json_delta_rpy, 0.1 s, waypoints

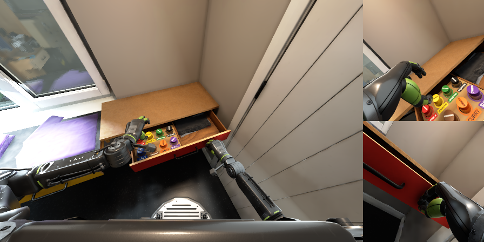R 466 -170 26, 52 21 -83, 77 29 56, 0, tips 16 42 124, 24 52 125, 5 48 124, -10 41 60, -22 40 55. L 453 176 224, 48 -10 -87, -88 -2 -48, 56, tips 15 -11 124, 24 -82 125, 7 -82 125, -10 -40 66, -22 -39 59. Base. Head 0 50. Camera 97 0 716, 64 0 -77, 0 -100 0

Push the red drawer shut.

{"right": {"position": {"x": 30.0, "y": 10.0, "z": 0.0}, "rotation": {"roll": -0.5, "pitch": 0.9, "yaw": 0.1}, "thumb": {"thumb_x": -0.5, "thumb_y": 2.3, "thumb_z": -0.9}, "index": {"index_x": -0.4, "index_y": -1.3, "index_z": -0.5}, "middle": {"middle_x": 0.5, "middle_y": 1.4, "middle_z": 0.8}, "ring": {"ring_x": -0.2, "ring_y": 0.3, "ring_z": 0.0}, "little": {"little_x": 0.4, "little_y": -0.1, "little_z": 0.0}}, "left": {"position": {"x": -0.3, "y": -0.1, "z": 0.1}, "rotation": {"roll": -0.1, "pitch": 0.1, "yaw": 0.2}, "grip": 0.58, "thumb": {"thumb_x": -0.1, "thumb_y": 0.1, "thumb_z": 0.0}, "index": {"index_x": 1.0, "index_y": 0.7, "index_z": 0.6}, "middle": {"middle_x": 0.0, "middle_y": -0.1, "middle_z": 0.0}, "ring": {"ring_x": 0.0, "ring_y": -0.1, "ring_z": -0.7}, "little": {"little_x": 0.6, "little_y": 0.0, "little_z": -0.8}}, "base": {"forward": -0.2, "left": 0.8, "turn_left": 0.0}, "head": {"pan": 0.2, "tilt": -0.1}}
